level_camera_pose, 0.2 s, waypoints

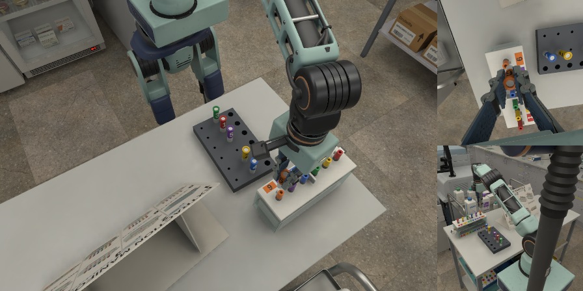R 139 584 272, -1 100 1, -61 -1 80, 14. Base. Camera 792, 0 86 51, 100 0 0
R535646318499600501439499580014 B500500500

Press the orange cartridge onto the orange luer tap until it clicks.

R536647316500600500444500583000
